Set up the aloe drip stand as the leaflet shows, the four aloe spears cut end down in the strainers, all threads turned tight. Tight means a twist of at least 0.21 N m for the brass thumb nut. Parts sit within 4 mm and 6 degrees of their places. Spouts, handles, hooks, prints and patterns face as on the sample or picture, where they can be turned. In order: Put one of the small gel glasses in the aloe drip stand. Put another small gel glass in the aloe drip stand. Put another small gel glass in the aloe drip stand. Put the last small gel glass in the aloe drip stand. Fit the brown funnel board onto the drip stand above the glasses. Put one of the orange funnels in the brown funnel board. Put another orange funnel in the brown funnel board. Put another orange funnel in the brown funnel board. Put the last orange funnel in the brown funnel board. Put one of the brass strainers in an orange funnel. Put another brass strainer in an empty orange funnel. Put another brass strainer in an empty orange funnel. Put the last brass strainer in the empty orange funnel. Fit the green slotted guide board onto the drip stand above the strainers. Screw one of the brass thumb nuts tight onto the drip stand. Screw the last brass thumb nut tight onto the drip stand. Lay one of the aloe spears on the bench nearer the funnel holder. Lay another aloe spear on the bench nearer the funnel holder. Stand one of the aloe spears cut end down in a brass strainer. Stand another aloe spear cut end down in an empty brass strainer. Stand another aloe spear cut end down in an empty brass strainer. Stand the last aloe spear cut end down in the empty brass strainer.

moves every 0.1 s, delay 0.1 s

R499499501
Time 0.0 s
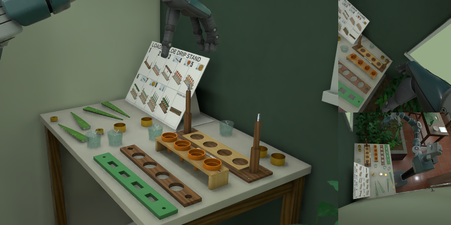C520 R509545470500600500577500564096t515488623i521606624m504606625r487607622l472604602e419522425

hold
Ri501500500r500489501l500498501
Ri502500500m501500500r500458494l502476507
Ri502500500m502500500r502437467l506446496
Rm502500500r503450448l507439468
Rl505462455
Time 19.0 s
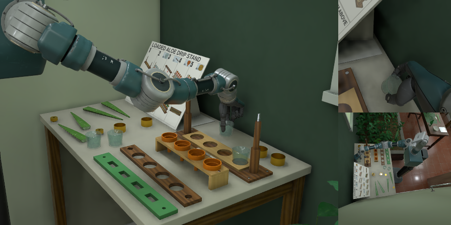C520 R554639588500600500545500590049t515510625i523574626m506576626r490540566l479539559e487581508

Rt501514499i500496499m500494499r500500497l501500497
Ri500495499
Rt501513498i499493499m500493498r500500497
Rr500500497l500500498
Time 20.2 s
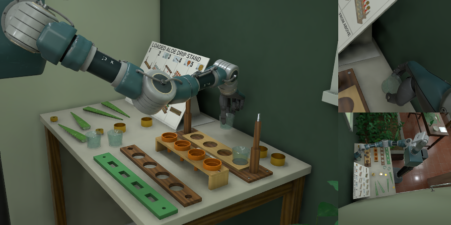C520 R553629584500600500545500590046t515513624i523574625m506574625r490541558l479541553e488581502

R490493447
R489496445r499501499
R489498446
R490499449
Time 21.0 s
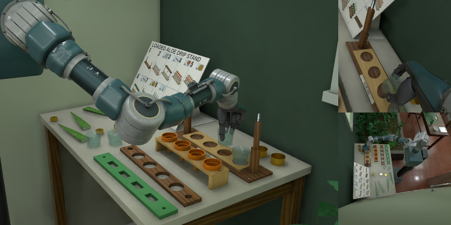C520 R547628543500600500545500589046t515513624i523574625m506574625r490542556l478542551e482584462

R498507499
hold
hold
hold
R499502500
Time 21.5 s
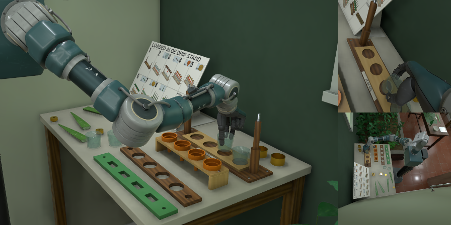C520 R546631542500600500545500589046t515513624i523574625m506574625r490542556l478542551e480584460

R499506500
R498509501
R499510501
R499508500
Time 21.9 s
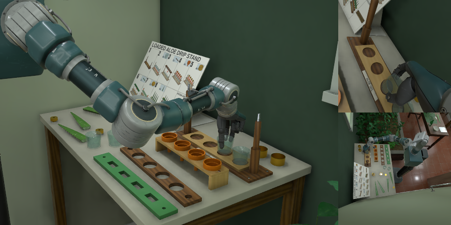C520 R546634542500600500545500589046t515513624i523574625m506574625r490542556l478542551e480585461

R498506500
hold
hold
Rt500510499i500495499m500495499
R499499500t500503500i500498500m500498500
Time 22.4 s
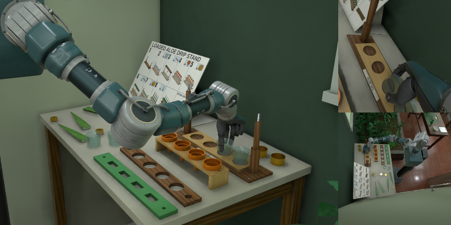C520 R546636542500600500545500589046t515513624i523574625m506574625r490542556l478542551e479586461

Rt500499500i500501500m500501500
Rt500499500i500502500m500501500
Rt500498500i500502500m500502500
R499497500t500498500i500502500m500502500
R499493501t500495500i500507500m500507500r500499501l500499501
R498487501t500491500i500513500m500513500r500497503
R497480501t500492500i500513500m500513500r500499506l501498505
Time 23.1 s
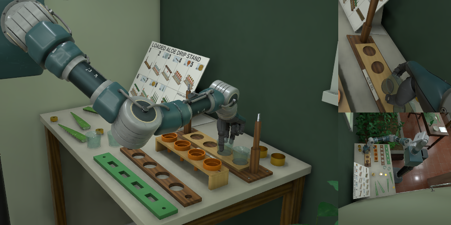C520 R546636542500600500545500589052t515510624i524577625m506577625r490542556l478542551e480586461

R495473501t500496500r500499504l501499504
R485471504500498500500r500500503l501498504
R471473507500495500500r500500502l501499503
R458483509500493500500r500500502
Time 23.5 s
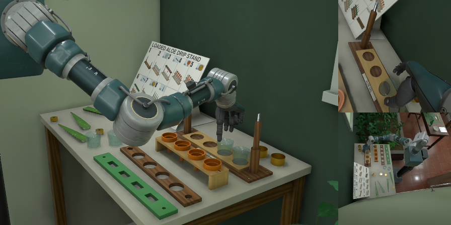C520 R545626542500600500544500590074t515502624i524591626m506591625r490540561l479540555e481583459

R450494511500492500500r500500502l500500502e492499486
R447501512500492500500r500500502
R446501513500491501500r500500502l500500501
R446501512500491501500r500500502l500501501
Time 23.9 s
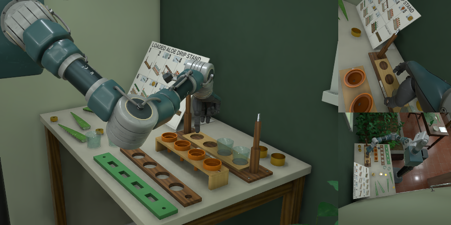C520 R524621547501600500533500594074t515502624i524591626m506591625r490540564l479538558e477582453

R447501512500492500500
R446501512500492500500
R446501513500491501500
R447501512500491501500
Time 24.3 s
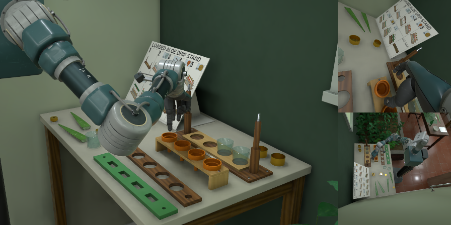C520 R501621552501600500521500598074t515502624i524591626m506591625r490540566l478539559e474585450

R447501512500491500500
R447501512500492500500
R447501512500492501500
R447501512500491501500
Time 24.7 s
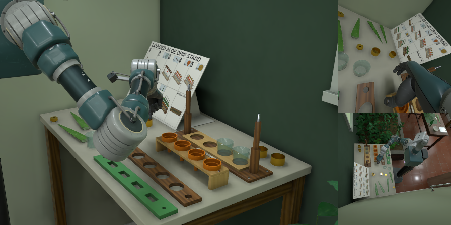C520 R481622557501600500509500600074t515502624i524591626m506591625r490540566l478539559e471590453

R450502512500492500500
R460507509500494500500
R471513506500495500500
R484515503
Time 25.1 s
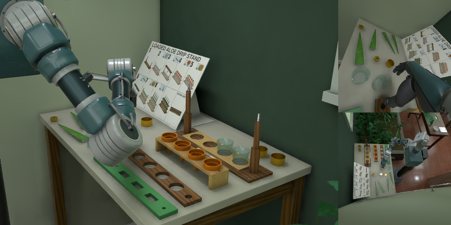C520 R457623562500600500497500600074t515502624i524591626m506591625r490540566l478539559e468597459

R493513501
R497508501
R499502501
hold
